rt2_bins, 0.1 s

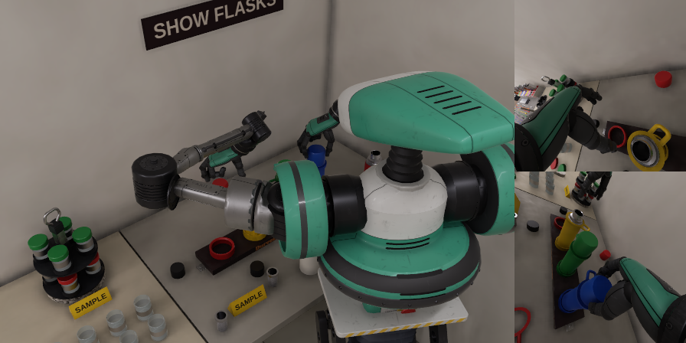R 542 35 217, 2 2 -100, 15 99 2, 49, tips 15 15 124, 24 78 125, 7 79 125, -10 43 56, -22 42 51. L 417 331 249, 0 0 -100, -40 -92 0, 88, tips 15 5 124, 24 -98 126, 6 -98 125, -10 -41 66, -21 -39 60. Base. Camera -723 358 1116, 80 -8 -60, -13 -99 -3

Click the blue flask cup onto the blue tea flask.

0 128 128 126 128 128 128 165 128 128 128 128 128 128 128 128 128 128 128 128 128 128 128 128 128 128 128 128 128 21 128 128 128 128 128 128 128 128 128 128 128 128 128 128 128 128 128 128
